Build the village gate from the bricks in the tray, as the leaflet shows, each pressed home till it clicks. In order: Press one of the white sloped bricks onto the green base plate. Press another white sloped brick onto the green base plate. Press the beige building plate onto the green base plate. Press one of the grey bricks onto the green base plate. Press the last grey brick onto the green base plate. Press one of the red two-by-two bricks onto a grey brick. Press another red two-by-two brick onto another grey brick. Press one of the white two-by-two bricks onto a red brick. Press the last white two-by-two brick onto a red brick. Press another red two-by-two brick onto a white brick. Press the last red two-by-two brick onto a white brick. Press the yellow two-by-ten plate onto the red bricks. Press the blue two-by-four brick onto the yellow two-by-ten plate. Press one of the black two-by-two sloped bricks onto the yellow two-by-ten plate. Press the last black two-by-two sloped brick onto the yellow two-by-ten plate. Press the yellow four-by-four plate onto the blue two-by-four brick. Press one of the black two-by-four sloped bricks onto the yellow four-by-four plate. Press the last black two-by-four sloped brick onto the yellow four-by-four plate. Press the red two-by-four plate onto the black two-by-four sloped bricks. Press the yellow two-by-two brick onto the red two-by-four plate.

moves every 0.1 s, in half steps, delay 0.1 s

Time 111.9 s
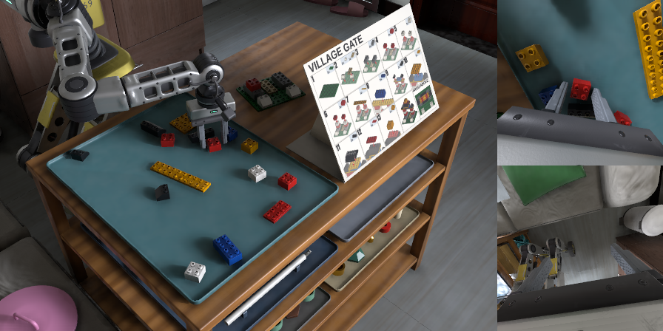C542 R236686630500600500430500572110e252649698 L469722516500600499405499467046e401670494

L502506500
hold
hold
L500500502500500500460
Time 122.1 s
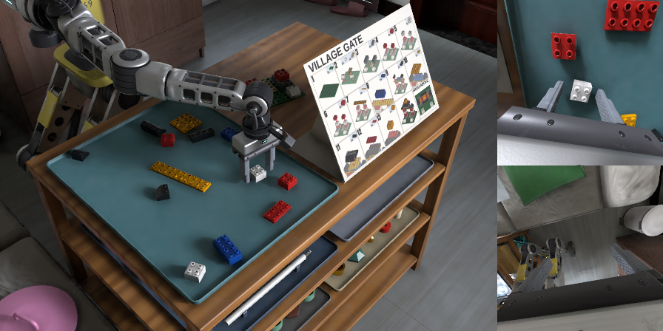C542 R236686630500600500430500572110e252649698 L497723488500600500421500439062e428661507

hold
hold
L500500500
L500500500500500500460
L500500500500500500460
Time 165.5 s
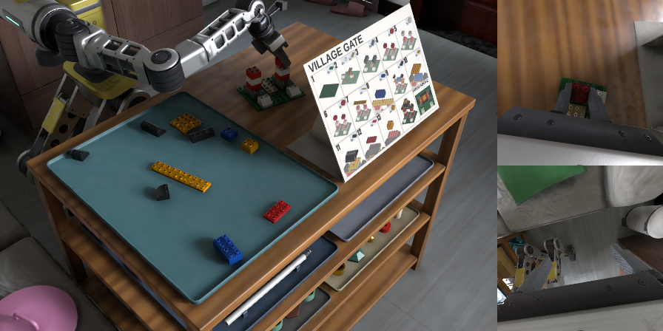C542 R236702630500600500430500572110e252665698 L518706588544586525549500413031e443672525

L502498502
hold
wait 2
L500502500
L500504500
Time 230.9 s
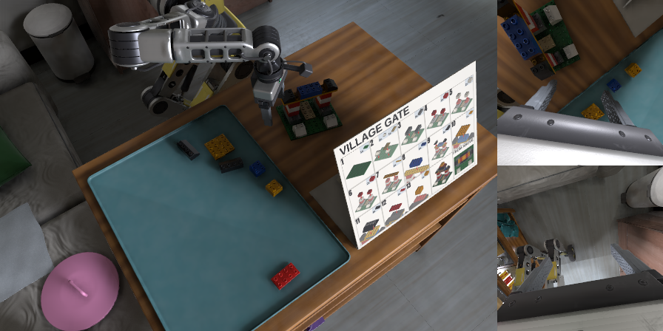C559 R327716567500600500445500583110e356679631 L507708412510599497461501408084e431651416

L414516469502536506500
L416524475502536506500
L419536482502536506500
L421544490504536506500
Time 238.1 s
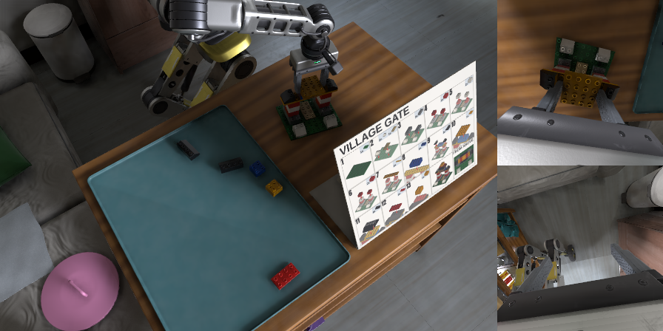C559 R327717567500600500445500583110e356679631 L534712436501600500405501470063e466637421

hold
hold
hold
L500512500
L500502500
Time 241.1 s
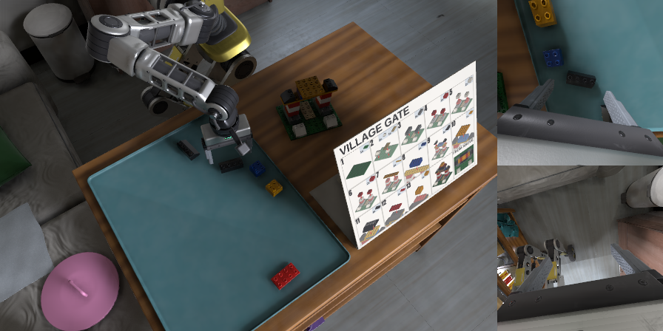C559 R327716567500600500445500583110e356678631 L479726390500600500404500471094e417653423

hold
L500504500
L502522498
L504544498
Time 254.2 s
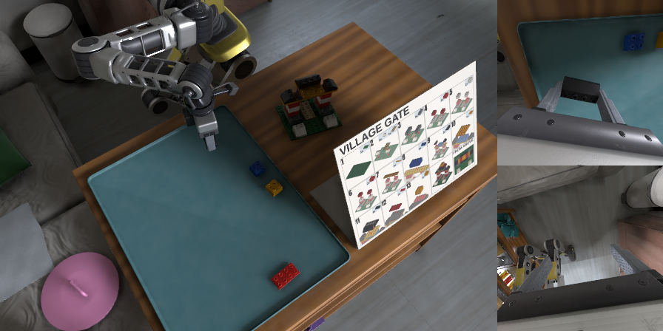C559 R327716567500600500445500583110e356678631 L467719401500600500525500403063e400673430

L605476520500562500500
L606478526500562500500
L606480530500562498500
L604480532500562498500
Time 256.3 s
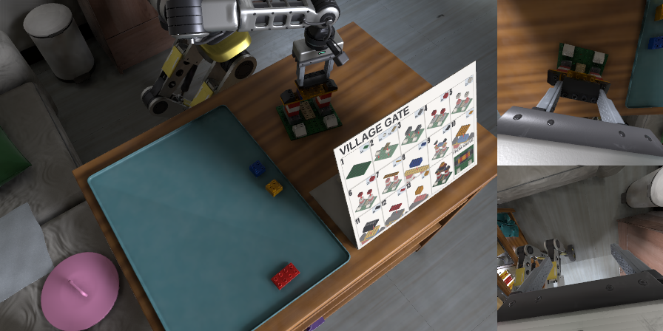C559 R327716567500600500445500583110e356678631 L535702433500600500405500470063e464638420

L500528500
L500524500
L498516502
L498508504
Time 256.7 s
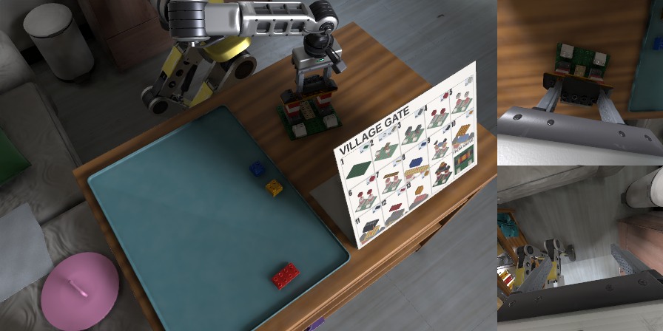C559 R327716567500600500445500583110e356678631 L535708432500600500405500470063e465639419

hold
hold
L502502500
hold
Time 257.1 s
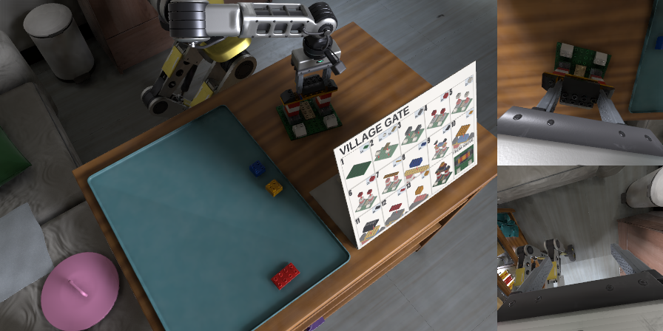C559 R327716567500600500445500583110e356678631 L535709433500600500405500470063e465639419

hold
hold
L500502500
L500506500
L500508500
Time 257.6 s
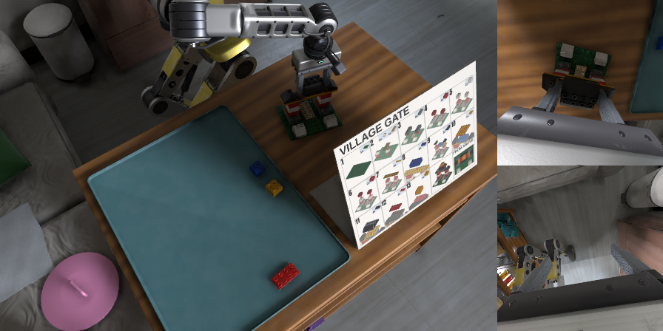C559 R327716567500600500445500583110e356678631 L535709433500600500405500470063e466639419

L500508500
L500514500
L500520500
L500526500
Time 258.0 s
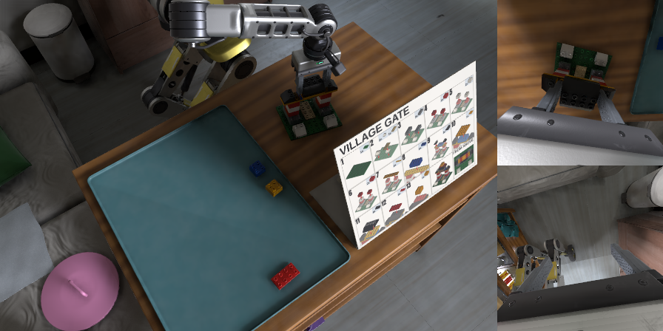C559 R327717567500600500445500583110e356678631 L535710433501600500405501470063e466639419

L500532500
hold
L500528500
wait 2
L500514500500500500500
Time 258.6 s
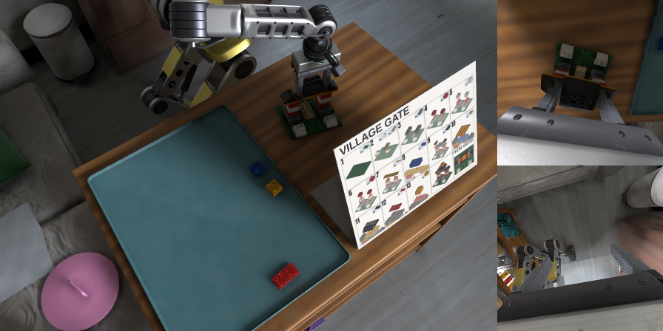C559 R327717567500600500445500583110e356678631 L535711433501600499405501470063e466640419

L500504500
L500500500
L500500500500500500510
hold
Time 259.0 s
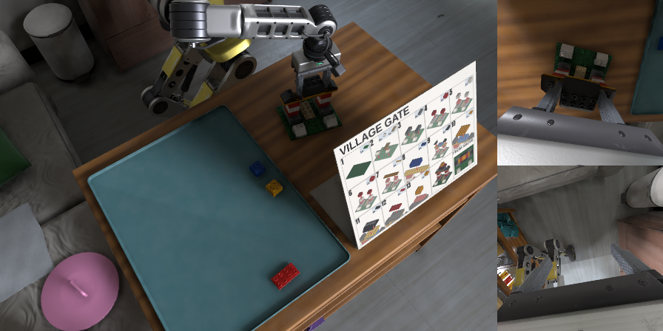C559 R327716567500600500445500583110e356679631 L535711433501600499405501470063e466639419

L500496500
L500478500
L500454498
L503434488496496498500
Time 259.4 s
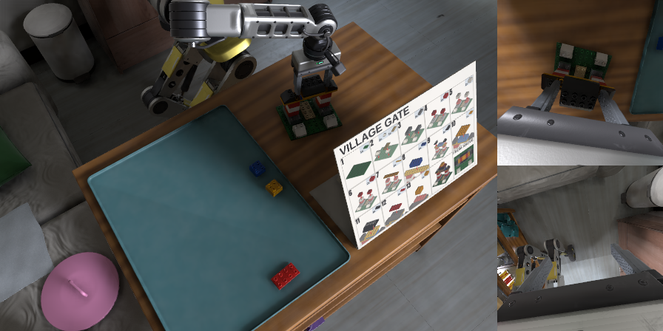C559 R327716567500600500445500583110e356679631 L535709433501600499405500470073e465639419

L506432472492494496500
L503476446490492497500
L494526420488490497500
L481548407486490495500
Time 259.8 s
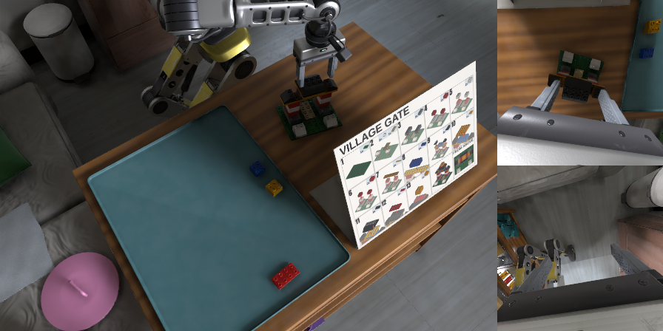C559 R327716567500600500445500583110e356679631 L536698427503600495406501466073e463637421

L467544408486490495500
L457538408486490495500
L453536408488490495500
L449534411488490493500
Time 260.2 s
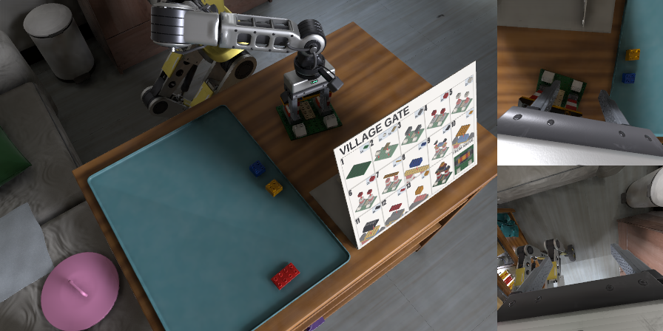C559 R327716567500600500445500583110e356678631 L529707407507599485409500459073e454641417

L447532413486490493500
L445532413486490495500
L449530413488490495500
L467528406488490493500
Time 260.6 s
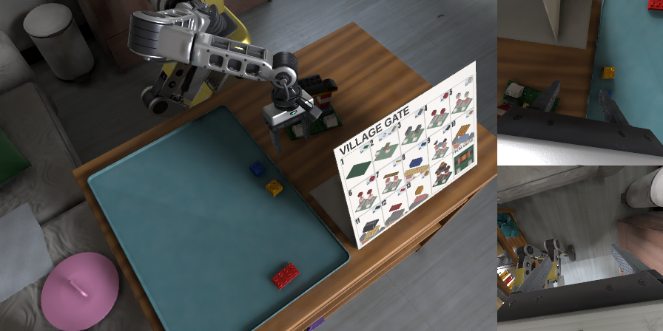C559 R327716567500600500445500583110e356678631 L518714388513596477412501452073e442645416

L488526398488490493500
L510524397488490493500
L524520396486492493500
L536516400486492493500
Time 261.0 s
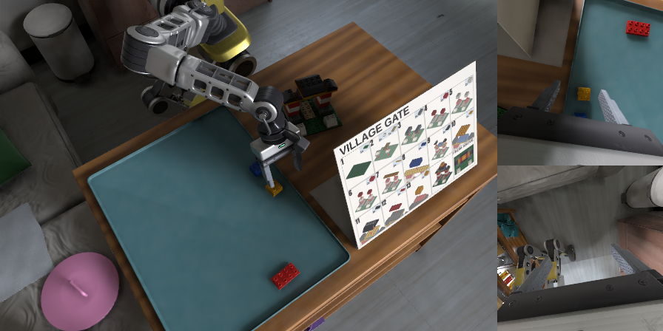C559 R327716567500600500445500583110e356678631 L515720367520593470416501446073e439653412

L545514401488490493500
L545514409490490493500
L539512418490492493500
L532508436492494492500
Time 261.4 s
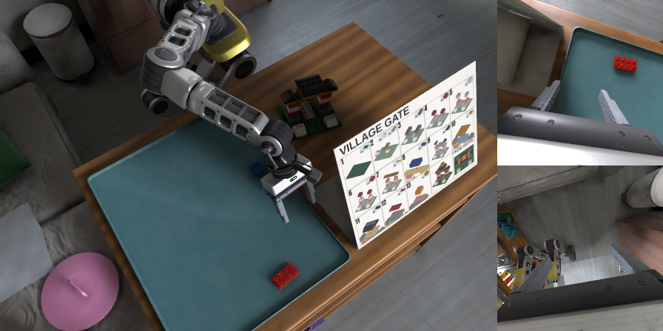C559 R327716567500600500445500583110e356678631 L523724347527589464420500440073e448663406

L526504455494496494500
L515502477
L506500492
hold
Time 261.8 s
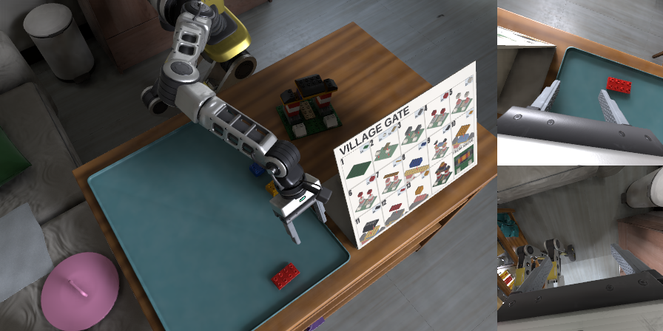C559 R327716567500600500445500583110e356678631 L527725336531587461422500437073e455669403

L500498500498500500521
hold
hold
hold
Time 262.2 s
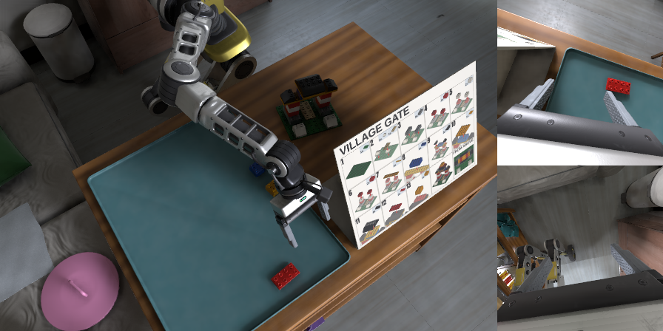C559 R327716567500600500445500583110e356678631 L528725336531586461422499437094e455669403

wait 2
B504500500
B517500500
L500502500 B533500500
L498502498 B545500499
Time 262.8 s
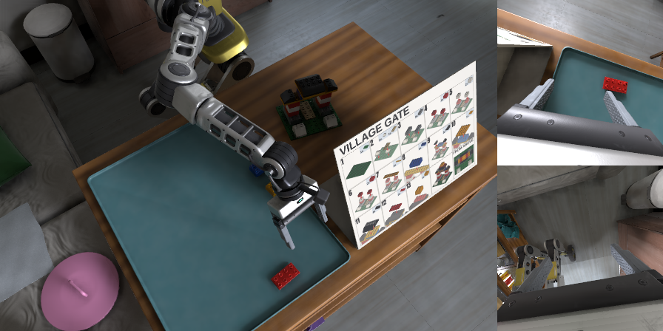C559 R324716565500600500445500583110e354678629 L524725334531586460422499437094e453669402

B549500499
B544500500
B531500500
B514500500
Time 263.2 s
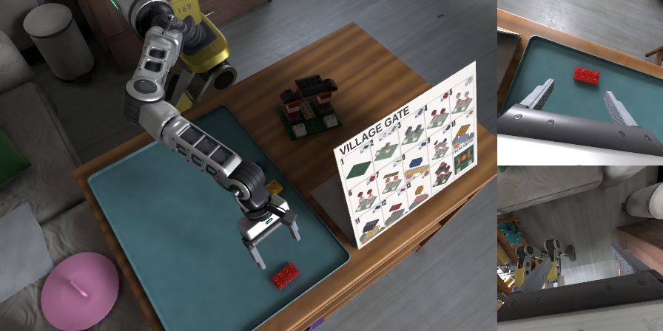C559 R307717554500600500445500583110e338678619 L508725323531586461422500437094e437669391

hold
hold
hold
hold
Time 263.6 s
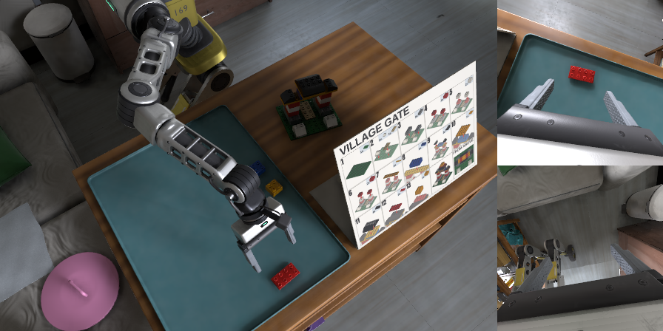C559 R306716553500600500445500583110e335679617 L506725322531586461422500437094e434669389

hold
L511500481
L522500465
L528500460
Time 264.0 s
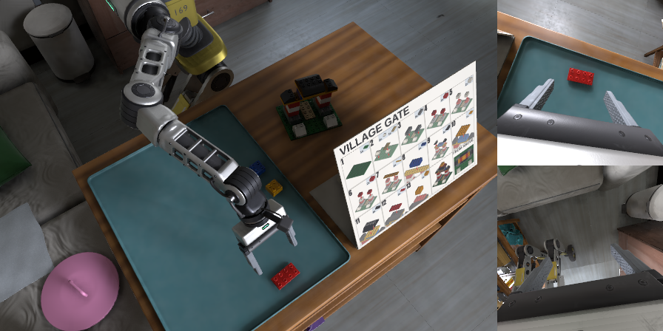C559 R306716553500600500445500583110e335678617 L508725320531586461422500437094e435670389

L522498467
L513498479
hold
hold
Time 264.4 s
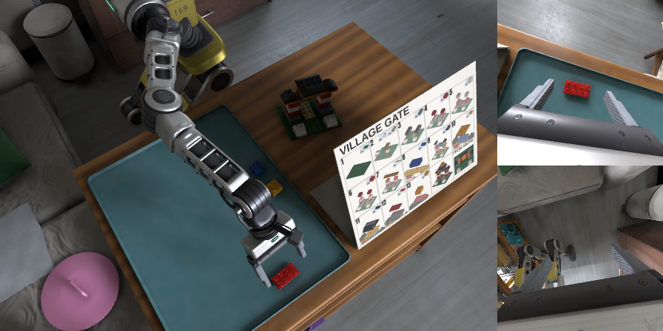C559 R306716553500600500445500583110e335678617 L512725314531587461422500437094e446674389

hold
L506524496500502500500
L510546493502504500500
L510554495
L502544498
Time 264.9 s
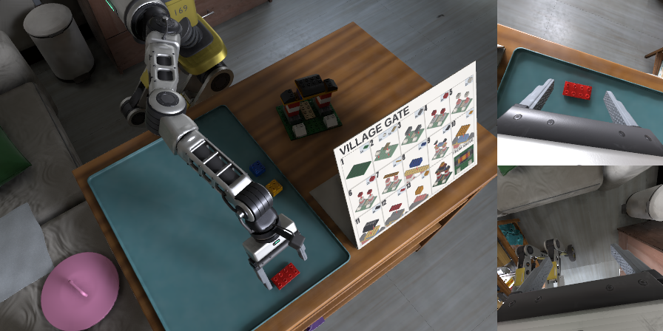C559 R306716553500600500445500583110e335678617 L513729313531587461421500438094e448677389

L498530498
L500520500
L500512500
L500506500
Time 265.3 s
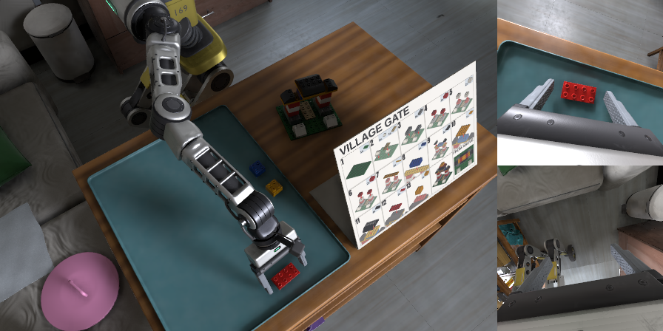C559 R306716553500600500445500583110e335678617 L513737313531587461421500439094e449681388

L500502500
hold
L500500500500500500460
L500500500500500500460
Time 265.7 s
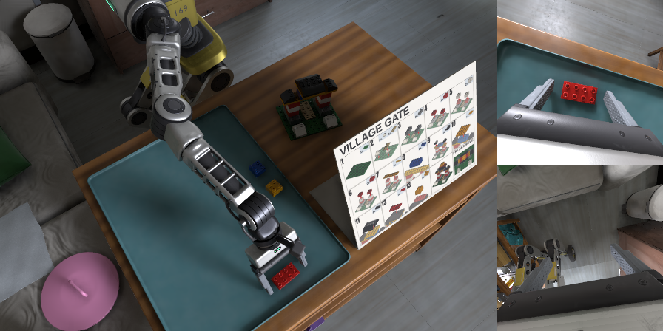C559 R306716553500600500445500583110e335678617 L513737313531587461421500439094e449681388

L500500500500500500460
L500500500500500500490
L500500500500500500490
L500500500500500500490
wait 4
L500476504
L499454512
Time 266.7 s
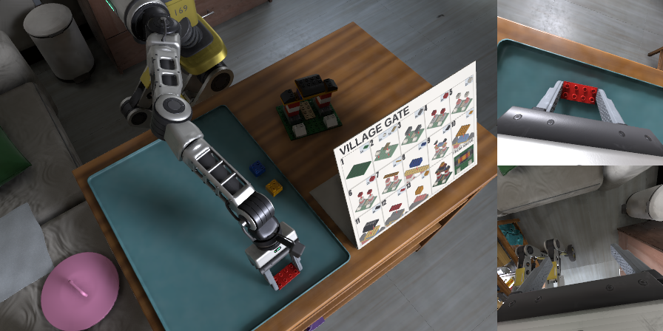C559 R306716553500600500445500583110e335678617 L513737313531587461421500439063e449681388

L496444542500504500500
L498448574500508500500
L499456594500510500500
L500464602500508500500
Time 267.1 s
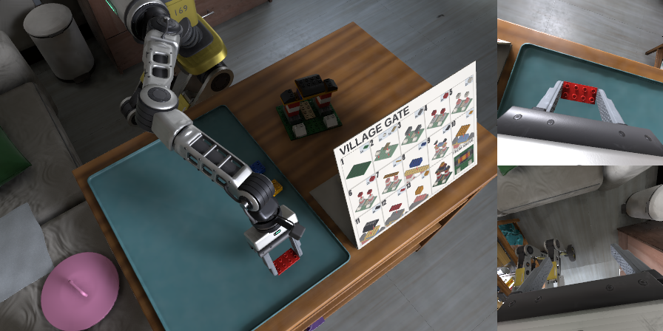C559 R306716553500600500445500583110e335679617 L513727321529587460419500441063e441670389

L498470606500508500500
L496470606502510500500
L498470606502510500500
L498472606502510500500
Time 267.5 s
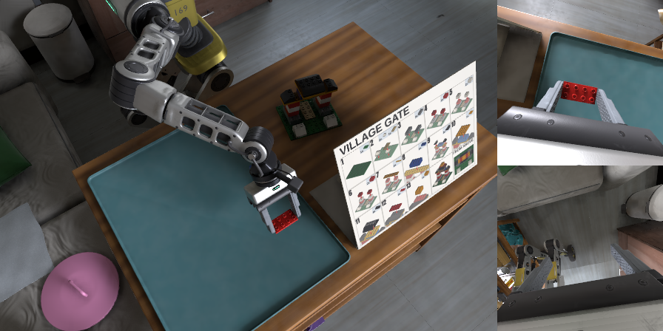C559 R306716553500600500445500583110e335679617 L512720343527586457415500447063e433656394

L498472606502510500500
L498472606502508500500
L498472606502508500500
L498472606500510500500
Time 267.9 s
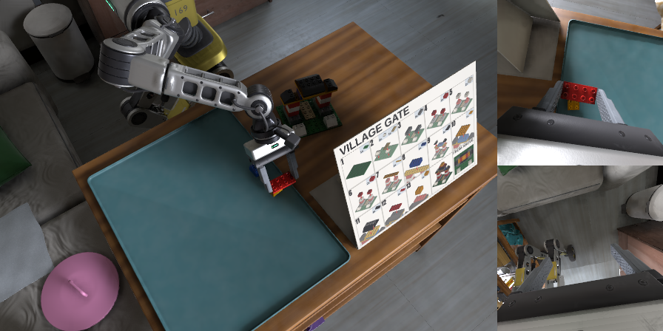C559 R306716553500600500445500583110e335679617 L512713366524586456412500452063e430646400

L498470606500510500500
L498470606502510500500
L498470606502510500500
L498472606502510502500
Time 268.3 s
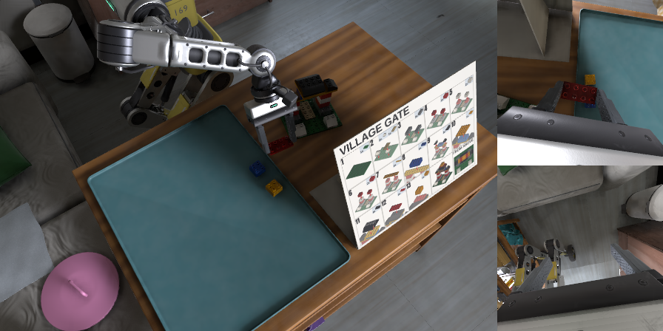C559 R306716553500600500445500583110e335679617 L512707388521586454409500458063e431639405

L498472606502510502500
L498470604502510500500
L498472600502508500500
L499474590502508500500
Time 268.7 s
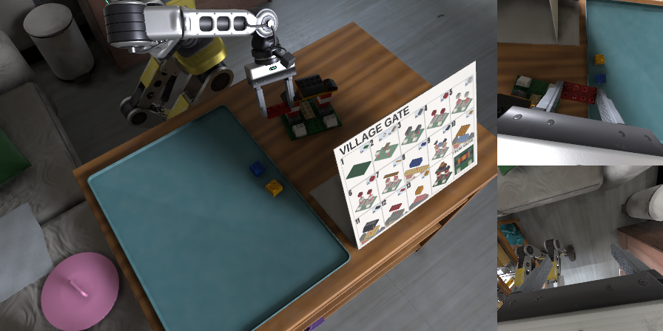C559 R306716553500600500445500583110e335679617 L511701410518586452406500465063e437632411

L500480572502506500500
L499486552502506500500
L500494528
L501498510e506502498
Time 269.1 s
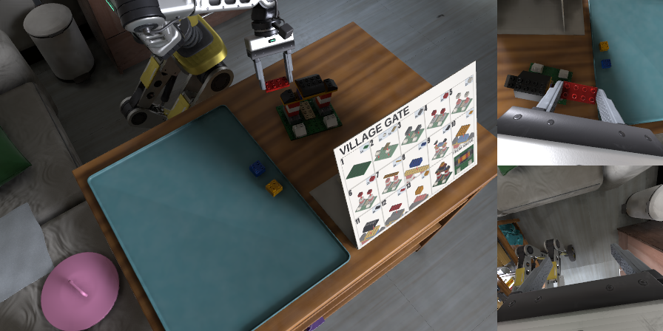C559 R306716553500600500445500583110e335679617 L511696426515586452405500469063e443628417

hold
hold
hold
hold
L502500500
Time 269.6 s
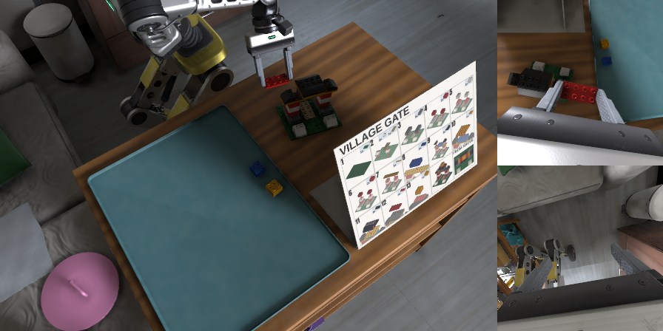C559 R306716553500600500445500583110e335678617 L511696427515587452405500470063e443628417

hold
hold
hold
B495500500
B483500500
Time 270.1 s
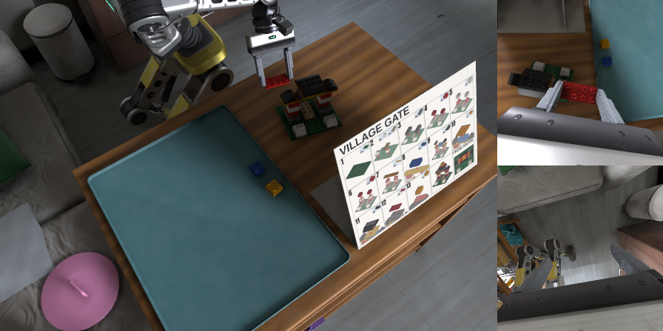C559 R306716553500600500445500583110e335678617 L511696427515587452405500470063e444628417

B467500501
B454500501
B450500501
B456500501
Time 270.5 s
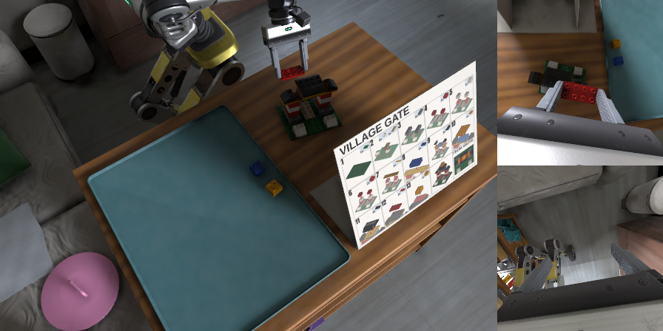C559 R318716561500600500445500583110e345679623 L523696436515587452405500470063e454628424

B470500501
B487500501
hold
hold
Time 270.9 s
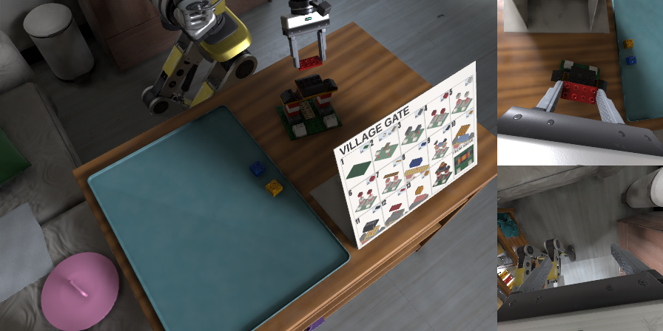C559 R328716567500600500444500583110e357678631 L533696442515587452405500469063e466628432

hold
hold
hold
L503502486
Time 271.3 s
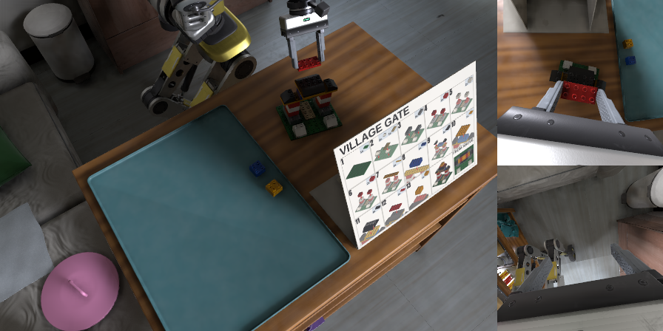C559 R327716567500600500444500583110e356678630 L532696442515587452405500469063e465628431

L509506473
L510512467
L508516469
L505522480
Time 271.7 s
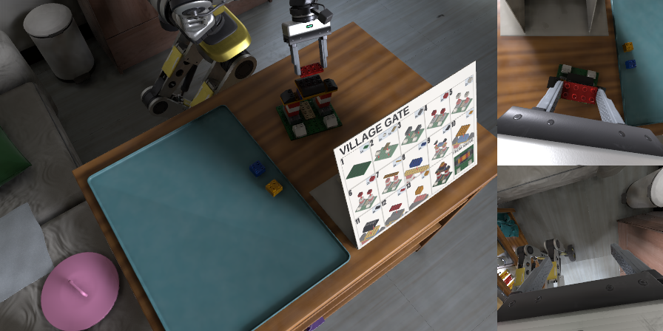C559 R327716567500600500444500583110e356678631 L534698436515587452405500469063e465629430

L502526492
L500524500
L500516502
L500508500502502500500
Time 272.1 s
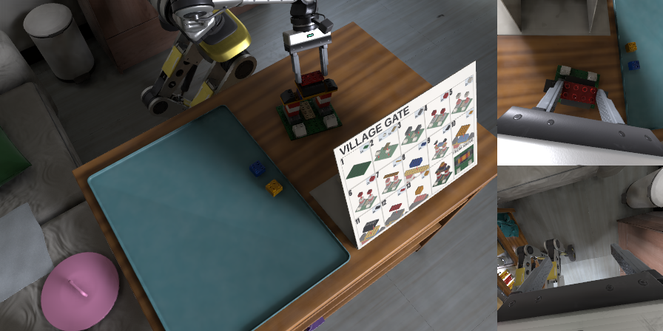C559 R327716567500600500444500583110e356678631 L534703435515587452405500469063e466630428

hold
L500500500500500500500
hold
hold
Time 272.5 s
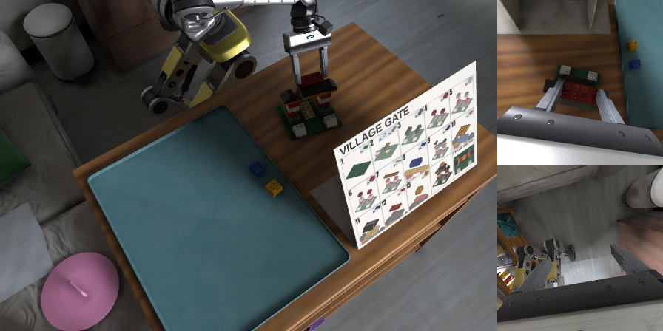C559 R327716567500600500444500583110e356678631 L534703435515587453405500470063e467630428

L500504500
L500506500
L500508500
L500510500
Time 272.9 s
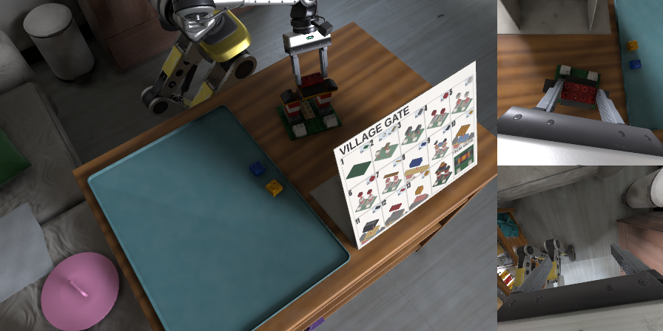C559 R327716567500600500444500583110e356678631 L534704435515587453405500470063e467630428

L500514500e507510490
L500520500e509518481
L500526500e511522479
L500532500e513520481
